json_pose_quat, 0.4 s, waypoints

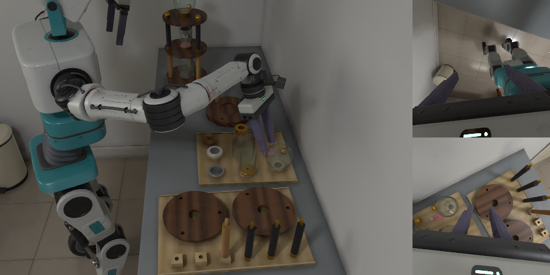R 538 -470 236, 18 -29 -94, -86 -51 0, 44. L 285 249 345, -26 0 -96, 0 -100 0, 128. Base. Camera -31 -1193 984, 35 70 -63, 90 -44 0
{"right": {"position": [0.538, -0.470, 0.236], "rotation": [0.084, 0.855, -0.489, 0.151], "gripper": 0.044}, "left": {"position": [0.285, 0.249, 0.345], "rotation": [0.001, 0.991, 0.001, -0.133], "gripper": 0.128}, "base": [0.000, 0.000, 0.000]}

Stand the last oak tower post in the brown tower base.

{"right": {"position": [0.539, -0.469, 0.236], "rotation": [0.089, 0.852, -0.492, 0.154]}, "left": {"rotation": [0.001, 0.992, 0.001, -0.130]}, "base": [0.000, 0.000, -0.219]}
